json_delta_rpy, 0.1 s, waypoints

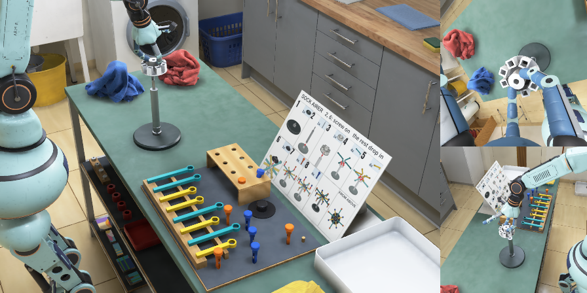R 461 67 313, 28 20 -94, -78 -52 -34, 93, tips 0 -117 122, 20 8 149, -22 9 148. Base. Camera -159 -1608 1158, 38 73 -56, 89 -46 0

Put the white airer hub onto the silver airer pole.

{"arm": {"position": {"x": -10.0, "y": -10.6, "z": 0.0}, "rotation": {"roll": -0.9, "pitch": 0.0, "yaw": 0.0}, "grip": 0.55, "thumb": {"thumb_x": 0.0, "thumb_y": 0.0, "thumb_z": -0.2}, "index": {"index_x": -12.0, "index_y": -1.1, "index_z": -4.0}, "middle": {"middle_x": 12.2, "middle_y": -1.4, "middle_z": -4.1}}, "base": {"forward": 0.1, "left": -0.5, "turn_left": 0.0}}
